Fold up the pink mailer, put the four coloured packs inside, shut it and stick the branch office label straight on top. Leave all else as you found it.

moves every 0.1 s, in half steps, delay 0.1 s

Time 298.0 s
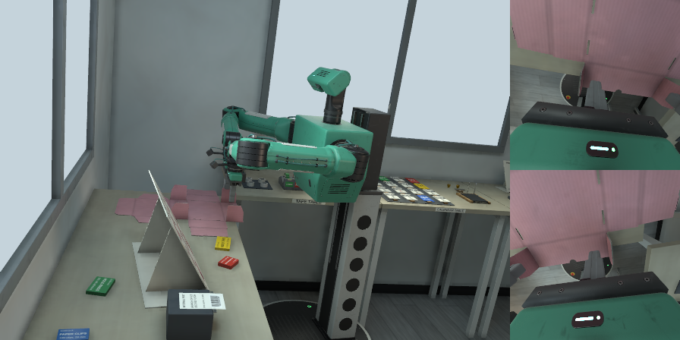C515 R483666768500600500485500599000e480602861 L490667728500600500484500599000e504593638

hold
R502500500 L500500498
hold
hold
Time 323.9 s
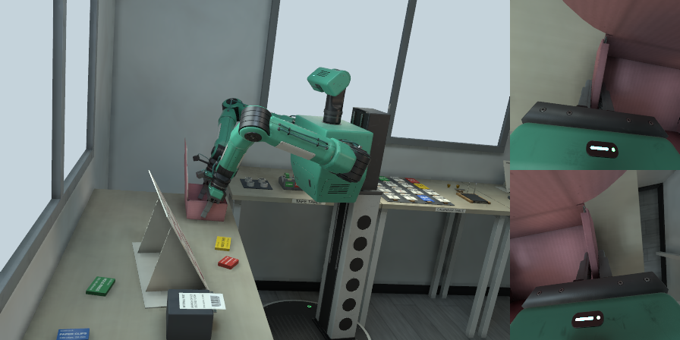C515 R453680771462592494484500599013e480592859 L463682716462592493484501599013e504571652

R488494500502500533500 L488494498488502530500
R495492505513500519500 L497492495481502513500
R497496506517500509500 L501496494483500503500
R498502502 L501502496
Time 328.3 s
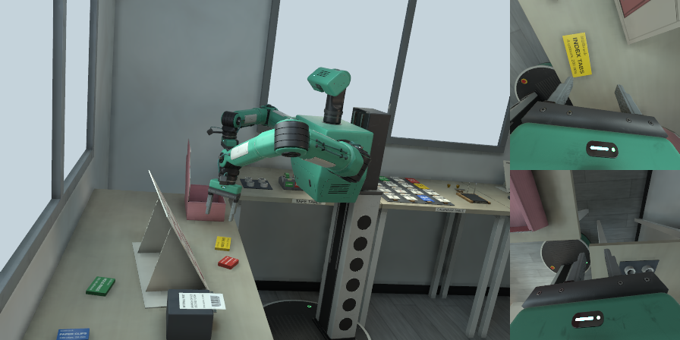C515 R479652813500600499472501596036e525600894 L481666675491599490405494530082e530571610

L525504454514466490500
L524516458512468492500e537518466
L521526463509474494500e527518476
L512526478505484495500
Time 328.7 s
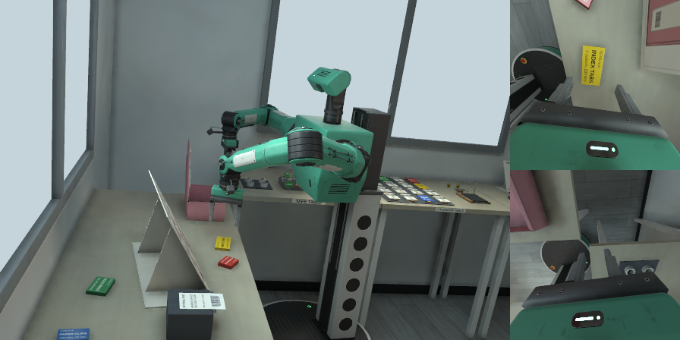C515 R479652813500600500473501596036e525600894 L487669664499600499400499504082e541576599

L503520492
L500510500
L502504500
hold
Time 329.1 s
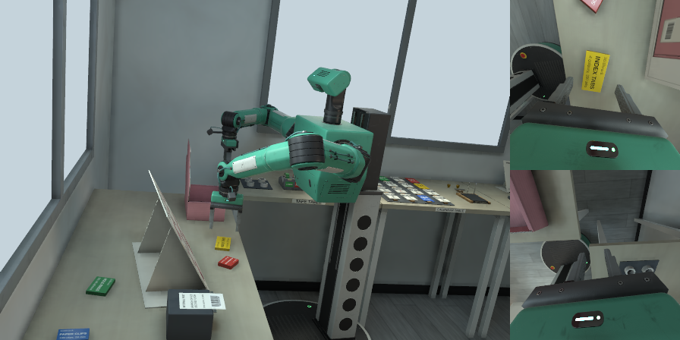C515 R479652813500600500473501596036e525600894 L487672664500600500400500501082e541577599

hold
hold
L502516498500500500497
L505534497
L505544497
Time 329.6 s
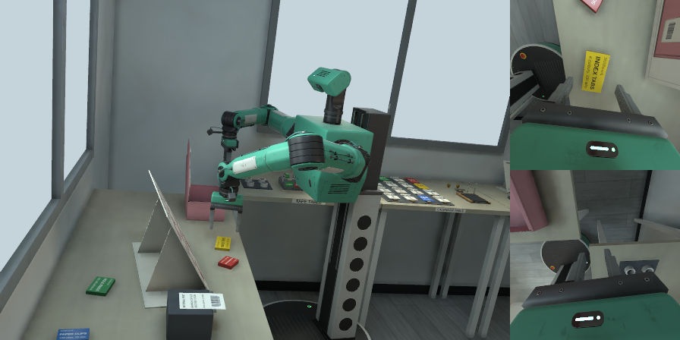C515 R479652813500600500473501596036e525600894 L487674663501600500400501501079e540579599

L503548496
L502544498e490536498
L502534498e497542493
L502518498e501530492
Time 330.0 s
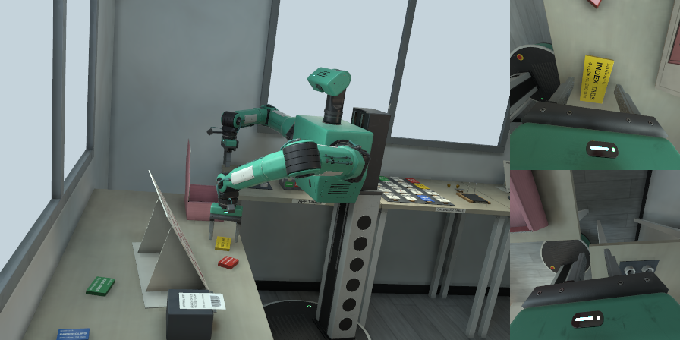C515 R479652813500600500473501596036e525600894 L487683663501600500400501501079e538584599

hold
hold
L502498500500500502469
hold
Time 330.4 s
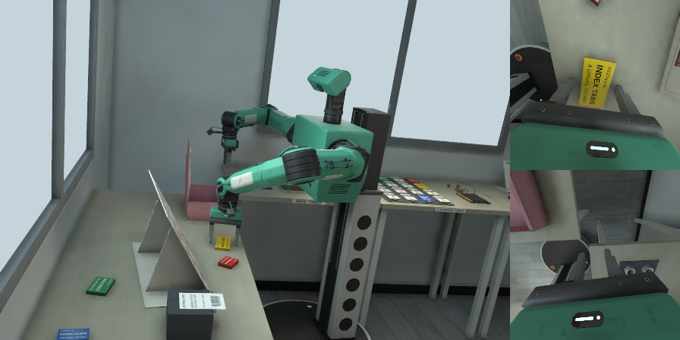C515 R479652813500600500473501596036e525600894 L487686663500600500400500501079e539588598

hold
hold
hold
hold
L502476500500500500496
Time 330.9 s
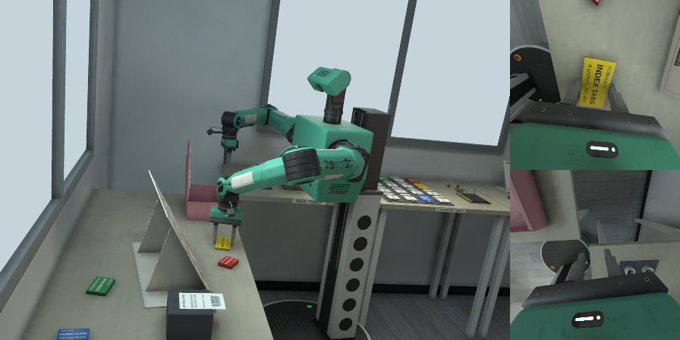C515 R479652813500600500473501596036e525600894 L487686663500600500400500501051e539588598

L501452504500502500505
L495438526500512500500
L489436551500522500500
L483448570500530500500e454470542
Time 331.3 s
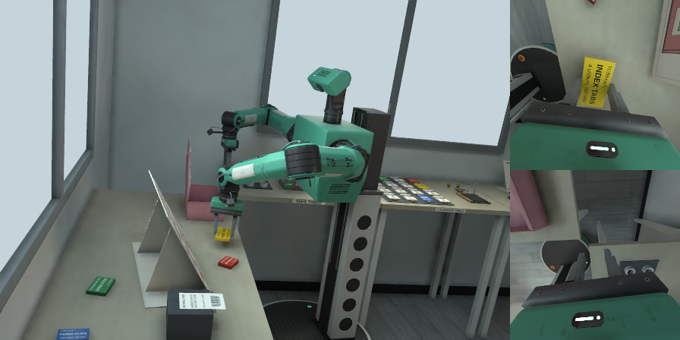C515 R479652813500600500473500596036e525600894 L486676667500600500400500507050e539584598

L481464582500534498500e442478552
L479472584500536500500e441486554
L479474584502536500500e443490559
L481476584502536500500
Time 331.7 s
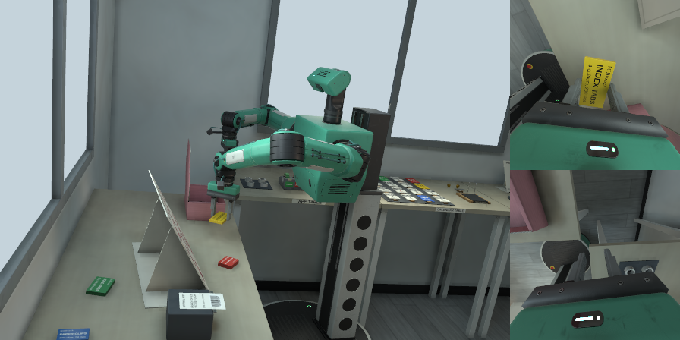C515 R479652813500600500473500596036e525600894 L482668684500600499405500532050e528579609

L481474584500538500500
L481474584500536500500
L481474582502536500500e456494565
L481476584502536502500
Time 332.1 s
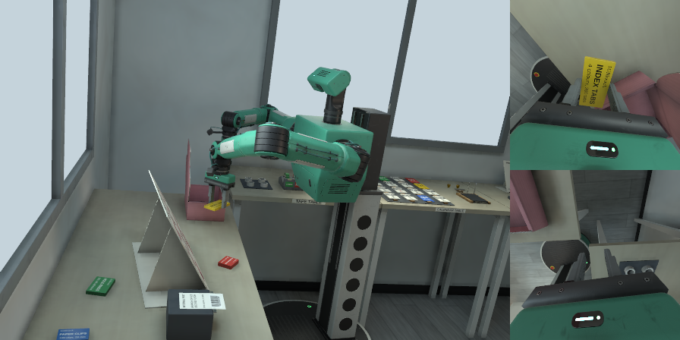C515 R479652813500600500473500596036e525600894 L476662705501600500420501560050e514577626

L479476584500536502500
L479478582500536500500
L481478584502536500500
L481480584502536500500e468500574
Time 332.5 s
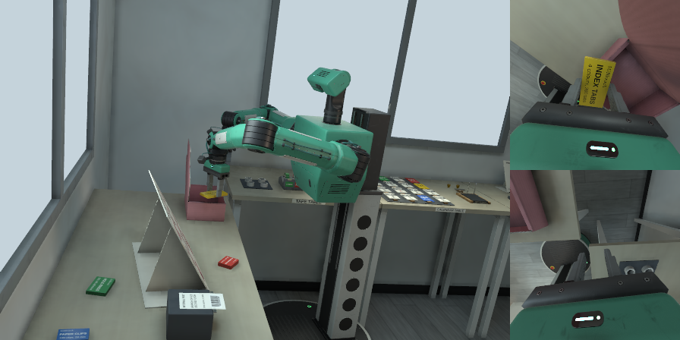C515 R479652813500600500473500596036e525600894 L471658721500600500436501577050e508577637

L481484584500536500500
L481486584500536502500
L478492586500536502500
L478498586502536500500
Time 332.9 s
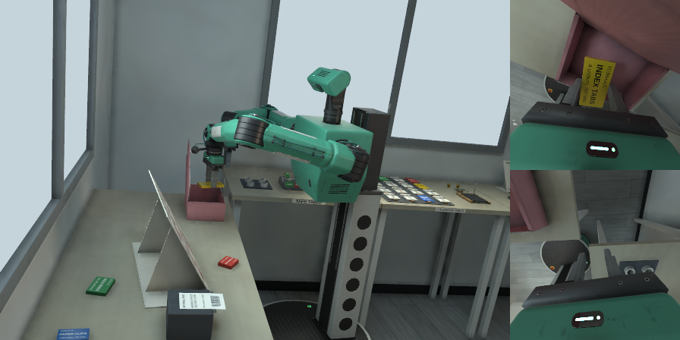C515 R479652813500600500473500596036e525600894 L467655740500600499460501591050e501578653

L481508582502534500500e481522582
L484536564500528502500
L490562545500518502500
R502498498 L496580522502508500500
